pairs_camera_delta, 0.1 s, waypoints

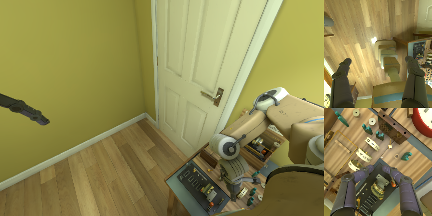R 304 355 571, 32 72 62, -25 69 -68, 19, tips 0 -18 146, 0 18 146. L -332 50 264, 0 76 64, 87 -32 38, 126, tips 0 75 146, 0 -74 147. Base. Head -30 40. Camera 740, 0 -76 -65

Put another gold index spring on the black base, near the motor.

R: position x=+50 y=+44 z=-25 rotation rx=-5.7 ry=-4.9 rz=-14.3 grip=-1 thumb thumb_x=+0 thumb_y=+1 thumb_z=+0 index index_x=+0 index_y=+0 index_z=+0 | L: position x=+0 y=+0 z=+1 rotation rx=+0.1 ry=+0.0 rz=+0.0 | base forward=+0 left=+0 turn_left=+0.0 | head pan=+1.0 tilt=-0.5
